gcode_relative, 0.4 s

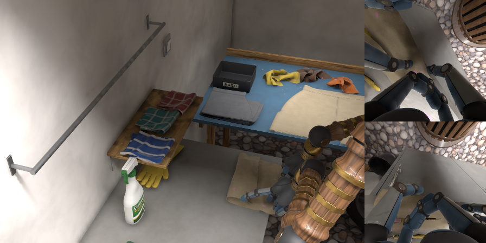R 311 -165 900, 29 13 -95, 49 83 26, 114, tips 0 -20 177, -25 0 112, 0 114 177, 17 0 145. L 348 -24 922, 40 -11 -91, -91 -20 -37, 114, tips 0 12 177, -26 0 110, 0 -122 173, 17 0 141. Base. Camera 279 1205 2206, 27 -76 -59, -95 -32 -1

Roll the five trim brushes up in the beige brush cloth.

T1 G91 G1 X-1.5 Y-1.7 Z9.5 A0.6 B-0.3 C-0.5 S112.9
T2 G91 G1 X-0.7 Y0.7 Z0.8 A0.0 B0.0 C0.0 S114.0
